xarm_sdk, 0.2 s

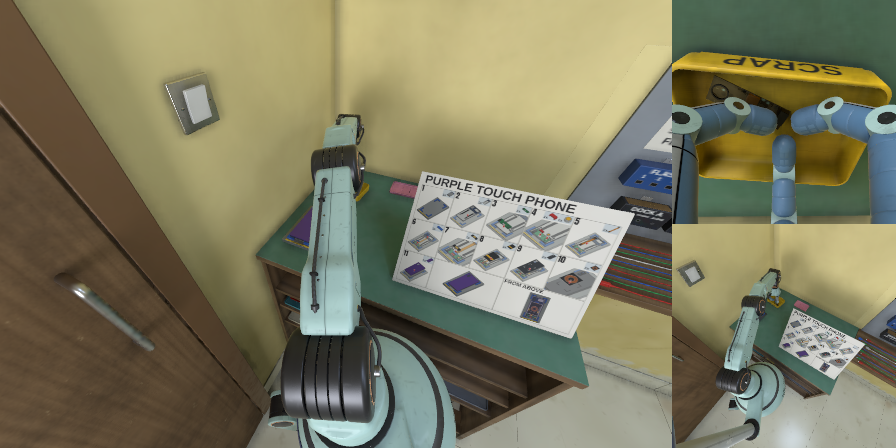R -178 -696 15, -2 -3 -100, 45 -89 2, 13, tips 0 -14 133, 13 7 133, -13 8 133. Base. Head -97 43. Camera -26 128 599, -9 -73 -68, -99 13 0
arm.set_servo_cartesian([-178.2, -695.8, 15.0, 179.1, 1.7, 27.0])
arm.set_gripper_position(80)
arm.move_thumb(0.0, -14.4, 132.5)
arm.move_index(12.6, 7.3, 132.9)
arm.move_middle(-12.9, 7.6, 133.1)
base.move(0.0, 0.0, 0.0)
head.move(-97.3, 42.9)

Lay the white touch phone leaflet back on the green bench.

arm.set_servo_cartesian([-178.2, -695.8, 35.0, 179.2, 1.7, 27.0])
arm.set_gripper_position(81)
arm.move_thumb(0.0, -15.0, 132.5)
arm.move_index(12.7, 7.5, 132.9)
arm.move_middle(-13.0, 7.8, 133.0)
base.move(-0.1, 0.2, 0.0)
